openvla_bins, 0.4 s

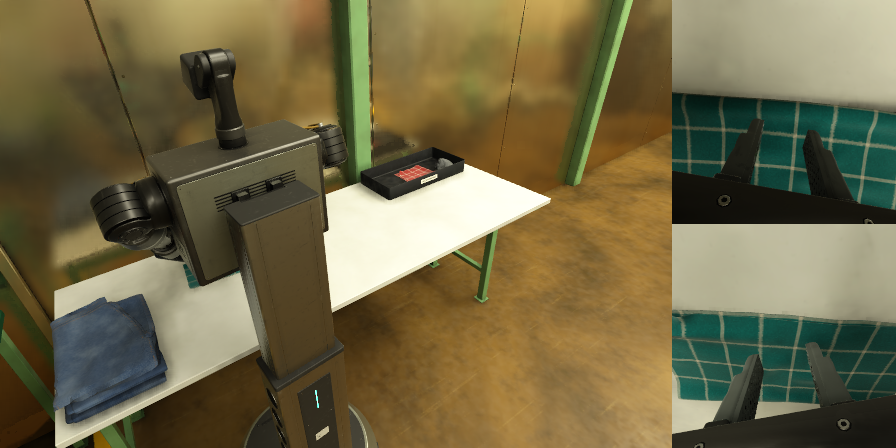R -386 134 1521, -7 66 75, -72 48 -50, 42. L -472 80 1616, -8 73 68, 95 -15 27, 39. Base. Camera 964, -7 -84 -54

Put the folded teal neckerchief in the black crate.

124 132 128 127 139 139 97 132 128 133 129 124 121 97 128 128 128
